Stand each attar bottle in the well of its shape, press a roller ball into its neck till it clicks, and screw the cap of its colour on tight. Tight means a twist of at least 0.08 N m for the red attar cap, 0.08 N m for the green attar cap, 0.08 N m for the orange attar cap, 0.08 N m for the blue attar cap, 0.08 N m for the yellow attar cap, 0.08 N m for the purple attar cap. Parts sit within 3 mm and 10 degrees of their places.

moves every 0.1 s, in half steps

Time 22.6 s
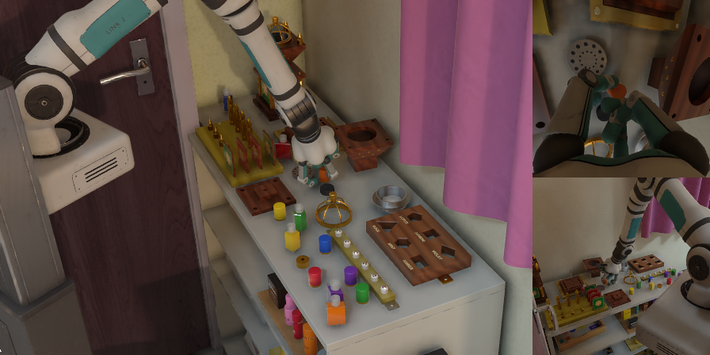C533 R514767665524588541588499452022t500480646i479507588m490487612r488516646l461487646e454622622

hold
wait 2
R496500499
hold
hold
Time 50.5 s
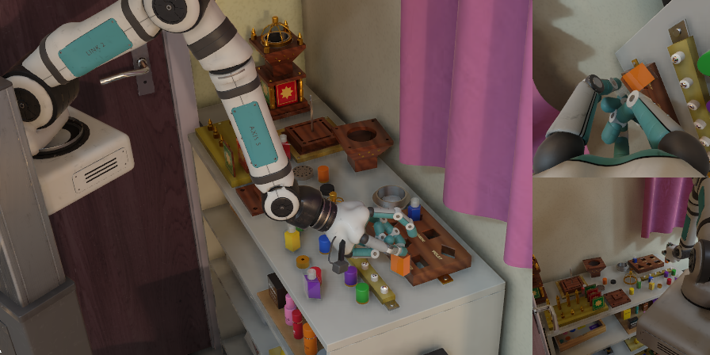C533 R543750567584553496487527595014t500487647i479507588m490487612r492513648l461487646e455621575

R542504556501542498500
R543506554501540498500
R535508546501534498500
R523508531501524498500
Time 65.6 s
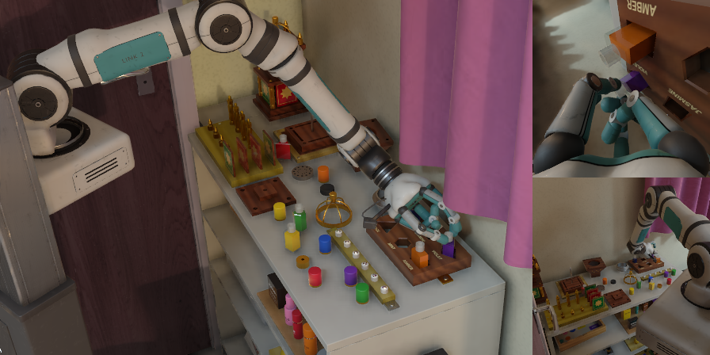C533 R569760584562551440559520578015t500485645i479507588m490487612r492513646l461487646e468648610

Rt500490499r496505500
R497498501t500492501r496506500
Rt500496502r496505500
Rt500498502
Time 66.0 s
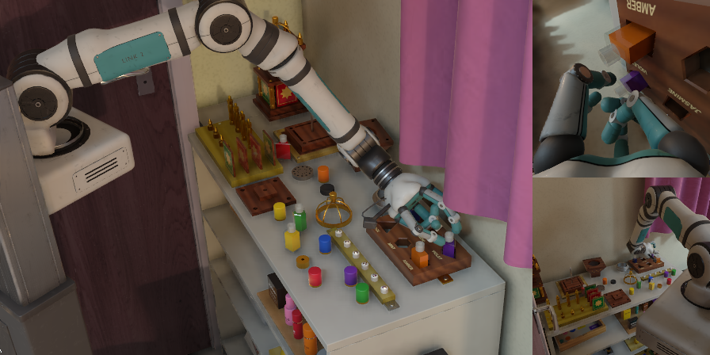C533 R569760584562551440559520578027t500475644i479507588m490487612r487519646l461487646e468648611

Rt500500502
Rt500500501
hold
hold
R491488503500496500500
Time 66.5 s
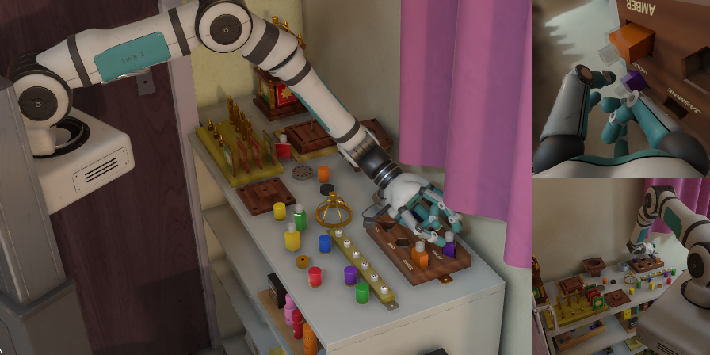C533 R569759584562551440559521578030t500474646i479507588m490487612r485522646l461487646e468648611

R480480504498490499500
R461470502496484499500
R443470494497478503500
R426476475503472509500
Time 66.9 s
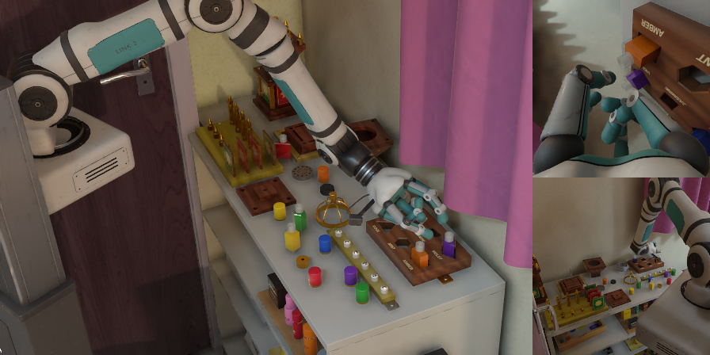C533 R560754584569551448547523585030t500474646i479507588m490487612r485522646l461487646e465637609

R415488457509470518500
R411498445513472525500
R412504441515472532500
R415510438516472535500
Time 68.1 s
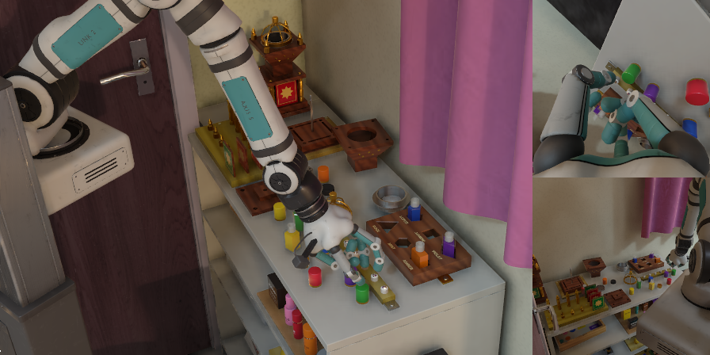C533 R523758560548587487499515599030t500474646i479507588m490486612r485522646l461487646e449612578

hold
hold
R497504501500498500500
R497510501
R497520501
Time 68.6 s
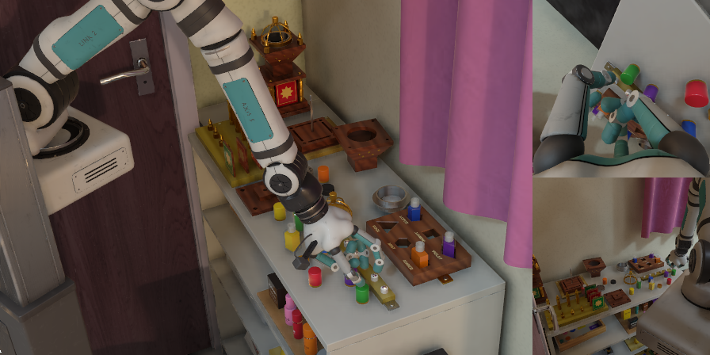C533 R522760560548587488498515599030t500474646i479507588m490486612r485522646l461487646e450613578

R499528502
R499532502
R498530499
R496524499
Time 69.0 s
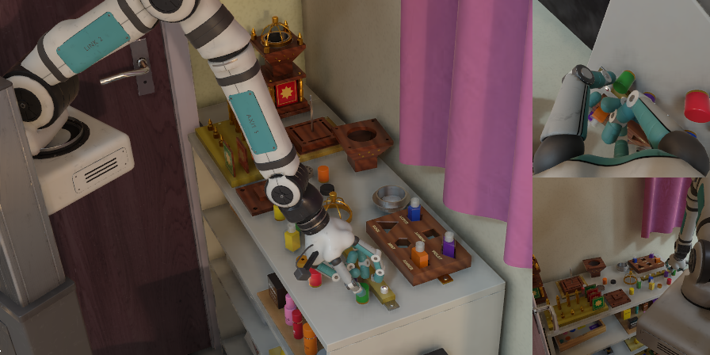C533 R523766560548587488498515599030t500474646i479507588m490486612r485522646l461487646e454618577

R498514499
hold
hold
R497498501
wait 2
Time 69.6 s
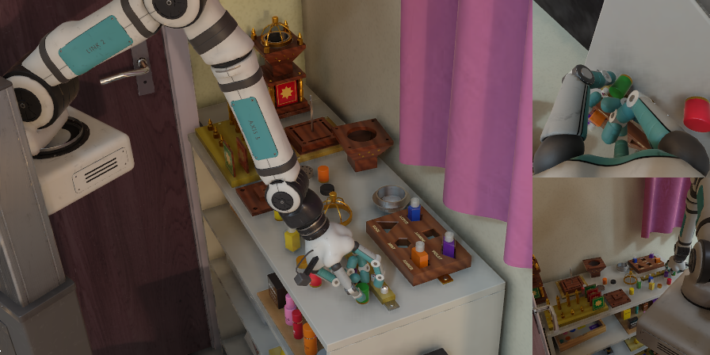C533 R523769560548587488498515599030t500474646i479507588m490486612r485522646l461487646e455620577

hold
Rt500506500r502496500
hold
Rr502496500
Rr502497500
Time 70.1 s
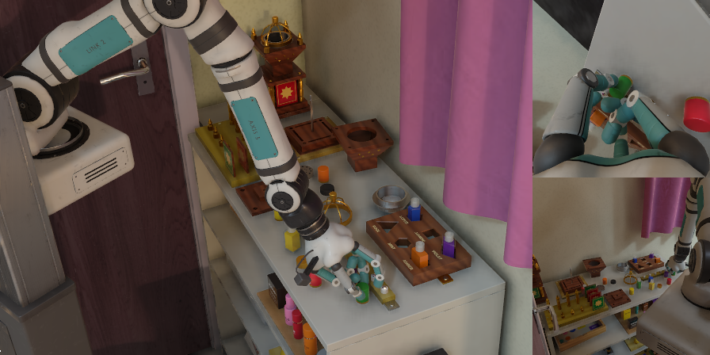C533 R523769560548587488498515599024t500479646i479507588m490486612r487518647l461487646e455620577

hold
Rr501498500
Rt500502500r502497500
Rt500503499r502496499
Rt500504498r503496499
Rt500505497r503495498
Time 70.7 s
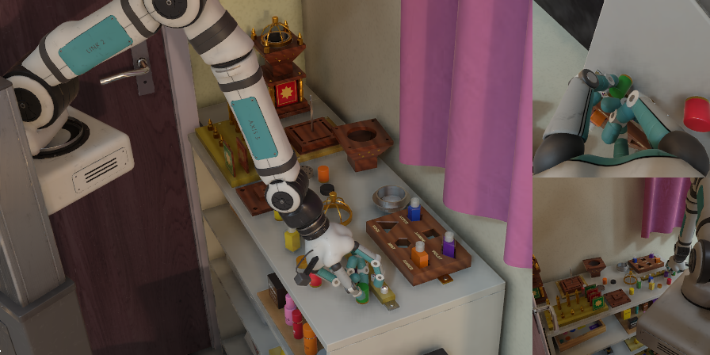C533 R523769560548587488498515599022t500480647i479507588m490486612r488517647l461487646e455620577

Rr502495497
Rt500505496r502496497
hold
R498494499
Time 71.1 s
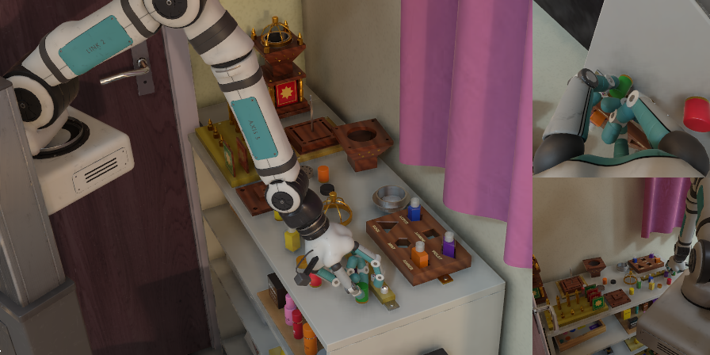C533 R523769560548587488498515599021t500481645i479507588m490486612r488517647l461487646e455620577

R498490499
R498486499
R497482501
R497476501
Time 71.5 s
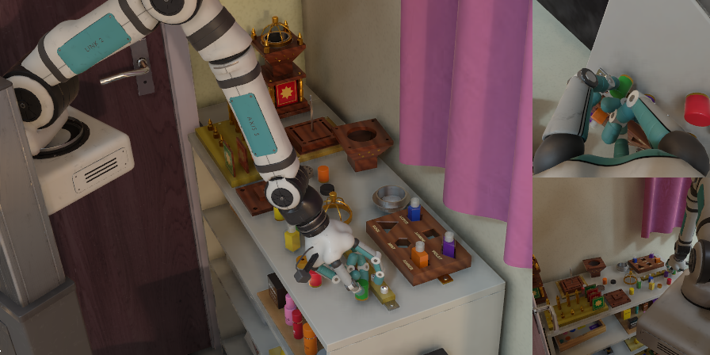C533 R523766560548587488498515599021t500482644i479507588m490486612r488518647l461487646e454618577

R494470498499498497500
R489462494498496493500
R481460487499492489500
R473476474499486491500
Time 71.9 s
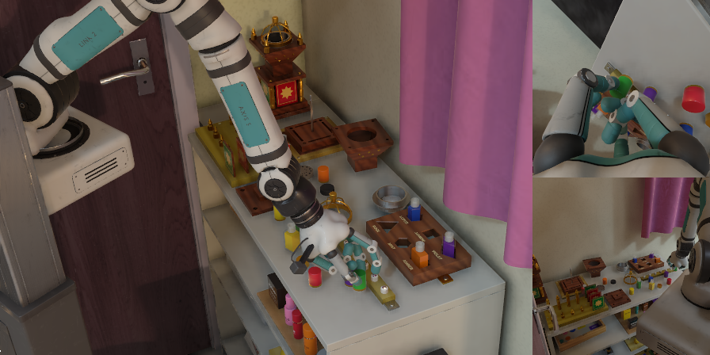C533 R521759559552584488495516599021t500482644i479507588m490486612r488518647l461487646e449612577

R466498463499480497500
R462522456501474504500
R461534453501472509500
R468532462502478507500
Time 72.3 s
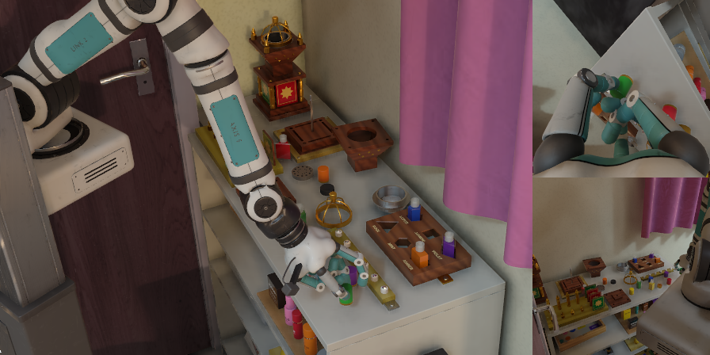C533 R513762550552585498478516596021t500482644i479507588m490486612r488518647l461487646e447614566

R478520476501486504500
R489508490499494504500
hold
R499500502
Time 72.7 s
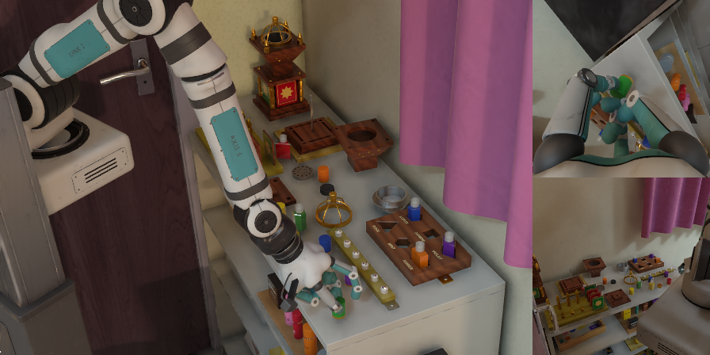C533 R510765546550587501471515595021t500482644i479507588m490486612r488518647l461487646e447616563

hold
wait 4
R499498502
hold
hold
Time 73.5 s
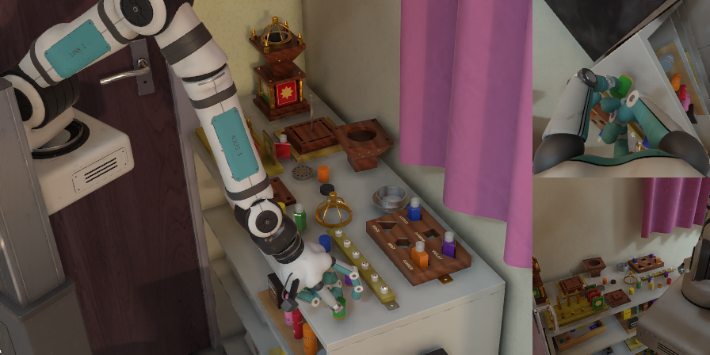C533 R511766547550587501471515595021t500482644i479507588m490486612r488518647l461487646e447616563

R498500499503498499500
R498502499507498498500
R499504497512500496500
R497506495512502496500
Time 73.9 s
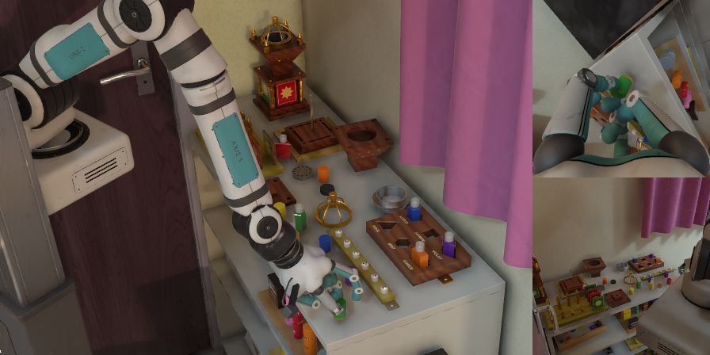C533 R511767546551585507471510595021t500482644i479507588m490486612r488518647l461487646e447618560

R497510497509500497500
R498510499
R498508499
R499504502
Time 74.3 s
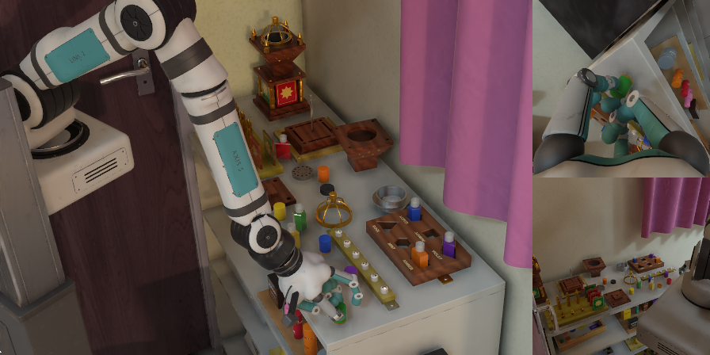C533 R511769546552585509471507595021t500482644i479507588m490486612r488518647l461487646e447620558

hold
hold
hold
Rt500492499r497504499
Rt500494498
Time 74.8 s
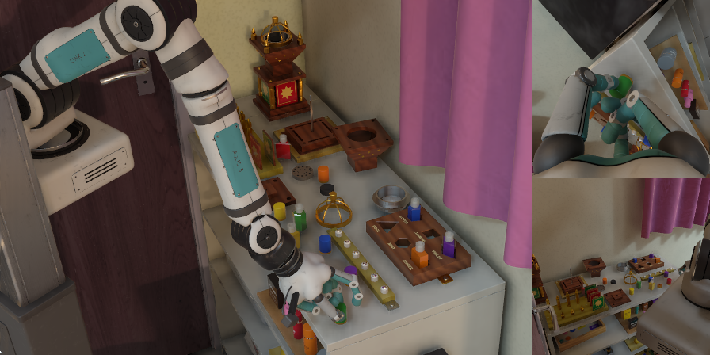C533 R511769546552585509471507595023t500481644i479507588m490486612r488518647l461487646e448620558

Rt500493498
Rt500495502r496504501
Rt500496504r498502501
hold
hold
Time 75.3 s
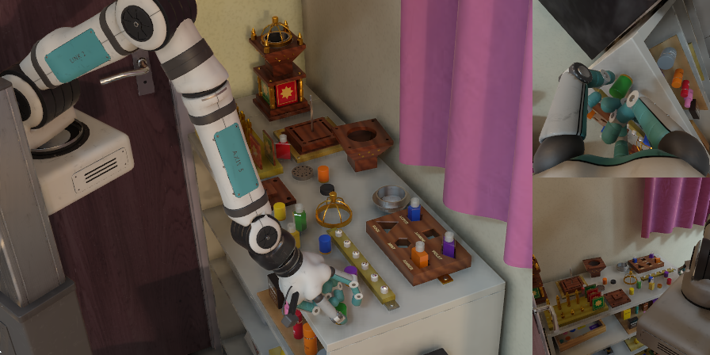C533 R511769546552585509471507595033t500472646i479507588m490486612r484523647l461487646e447620558

Rt500500501
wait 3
R504496499501494496500
R513492500500484494500
R522488505499472489500
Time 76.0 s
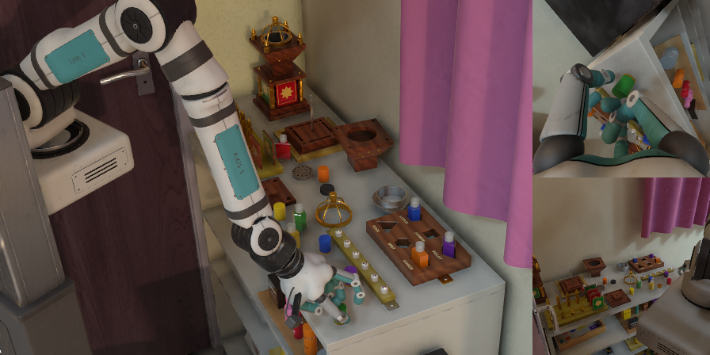C533 R512768546553584512466508594033t500472647i479507588m490486612r484523647l461487646e447621557

R532486511499458483500
R537486515501450479500
R539484517503446478500
R539486521505444478500
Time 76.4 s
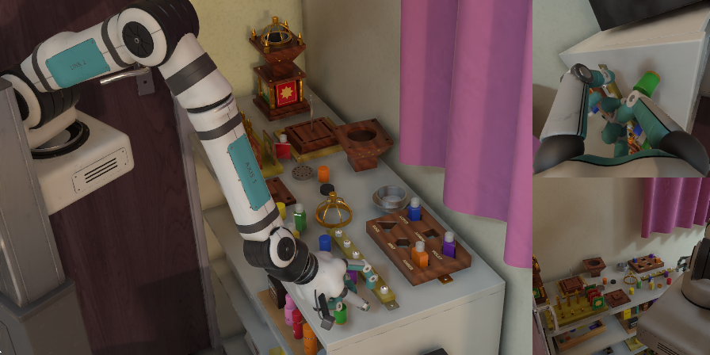C533 R520765549557576532437514577033t500472647i479507588m490486612r484523647l461487646e448626553

R539486521509444480500
R539486521511446480500
R539486521513446481500
R537488521515448482500
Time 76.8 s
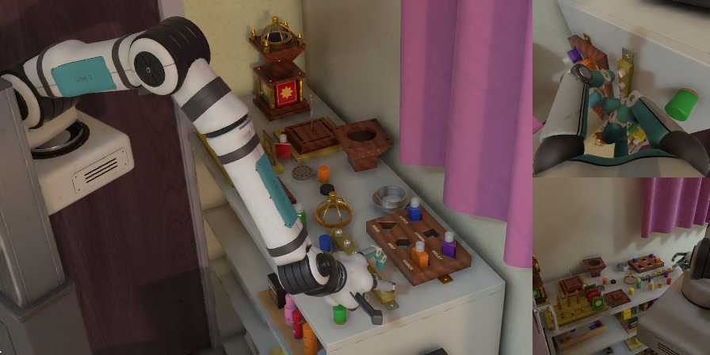C533 R529762555548565560414521546033t500472647i479507588m490486612r484523647l461487646e452637549

R534490520513452485500
R525492515509466491500
R514494509506480494500
R505496504503492497500
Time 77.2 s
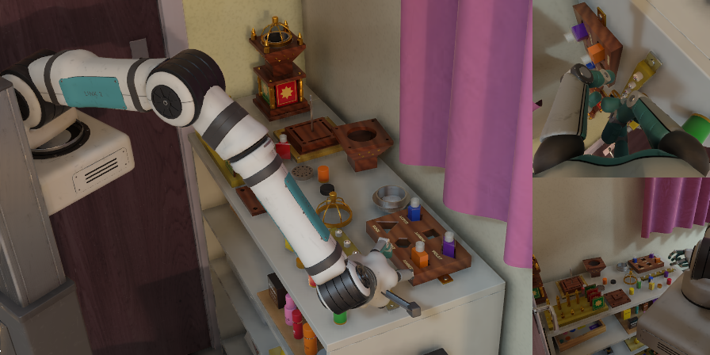C533 R535761558534556575406525523033t500472647i479507588m490486612r484523647l461487646e456650548

hold
R499496502
hold
hold
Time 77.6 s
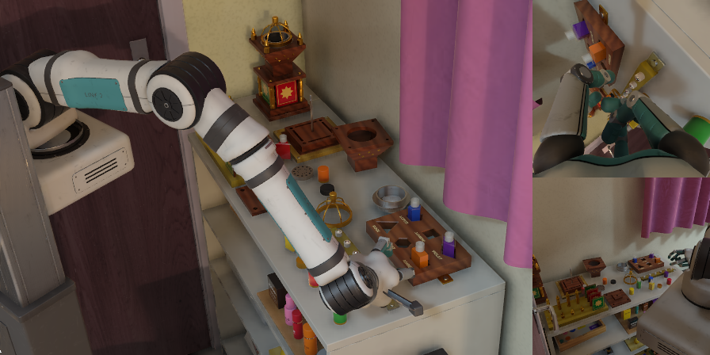C533 R535761559534556576406525523033t500472647i479507588m490486612r484523647l461487646e456650548

R498504499
R498510499501498498500
R497518501
R497528501
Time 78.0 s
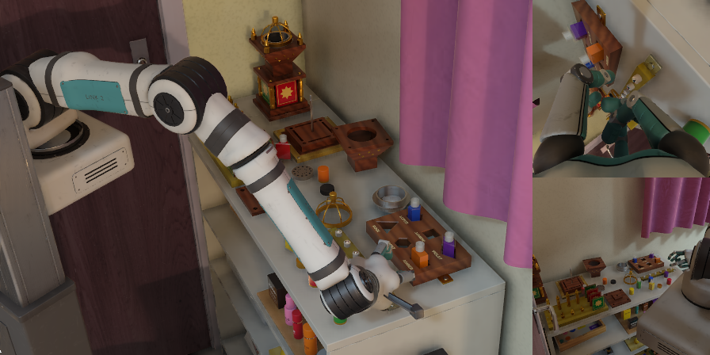C533 R535763558533555576406526522033t500472647i479507588m490486612r484523647l461487646e456653548

R499532502
R499530502
R497522501
R497514501
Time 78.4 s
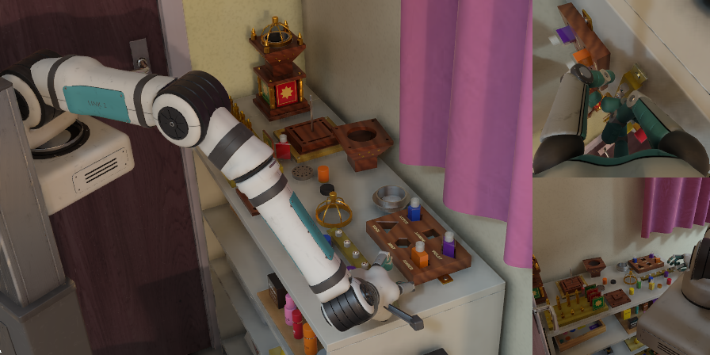C533 R535770559533555576406526522033t500472647i479507588m490486612r484523647l461487646e457658547

hold
hold
hold
Rt500505502r503496500
hold
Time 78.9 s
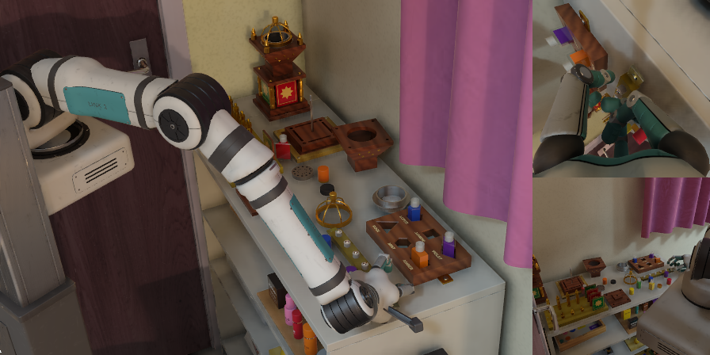C533 R535770559533556576406526522032t500473647i479507588m490486612r484523647l461487646e457659547

Rt500506501r503496500
Rt500510498r503496500
Rt500509498r503496500
Rr503496500
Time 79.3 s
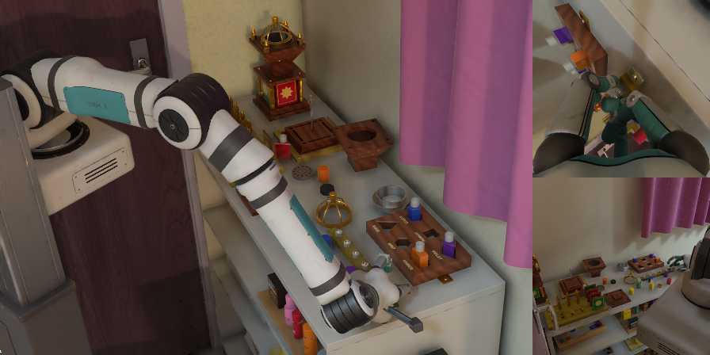C533 R535770559533556576406526522020t500483647i479507588m490486612r488518647l461487646e457659547

Rr503496500
Rr503496500
Rr502496499
hold
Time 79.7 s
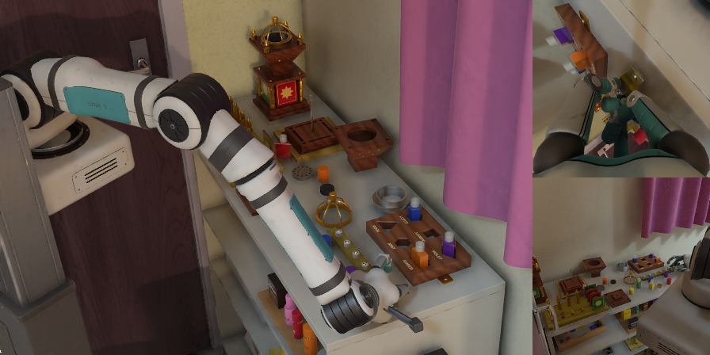C533 R535770559533556576406526522015t500486647i479507588m490486612r491513647l461487646e457659547

hold
Rr501499500
Rt500501500r501498500
Rt500502499r502497499
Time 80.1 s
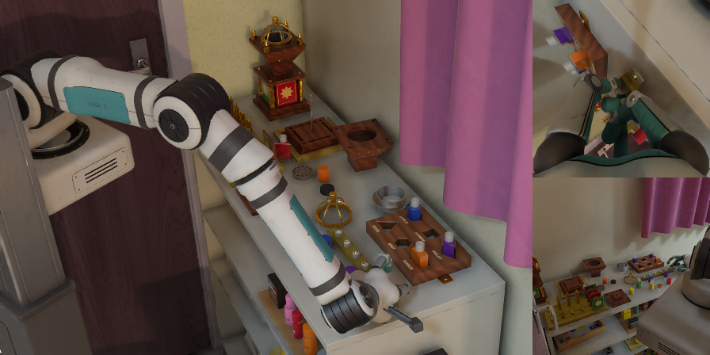C533 R535770559533556576406526522015t500485647i479507588m490486612r491512647l461487646e457659547

Rt500503498
Rt500504498r502496499
Rt500505497r502496498
hold
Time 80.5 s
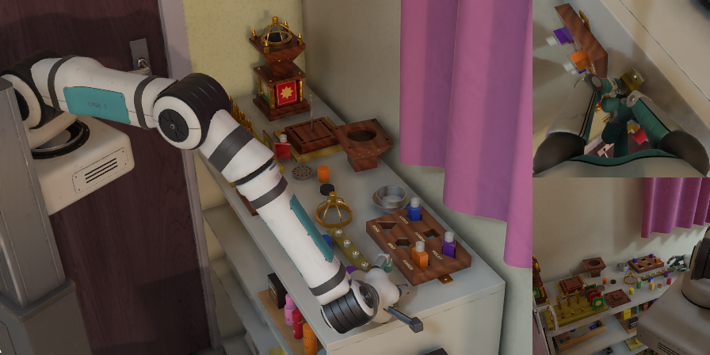C533 R535770559533556576406526522013t500487646i479507588m490486612r492512647l461487646e457659547

hold
Rr502497497
R498496499
R498494499
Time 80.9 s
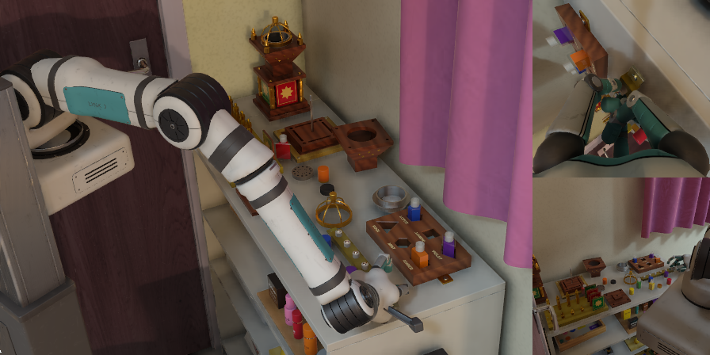C533 R535770559533556576406526522013t500488645i479507588m490486612r492512647l461487646e457659547

R497492501
R497492501t500498502r500500501
R499490502r500500501
R497488501t500498501
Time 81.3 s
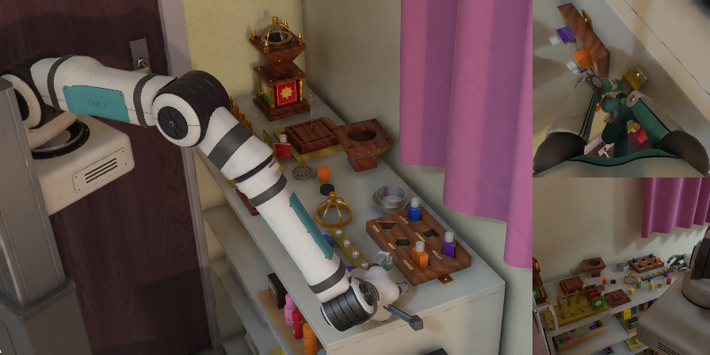C533 R535769559533556576406526522012t500488646i479507588m490486612r492511646l461487646e457658547

R497484501t500500499
R500484500t500502498
R500488500t500502498
hold
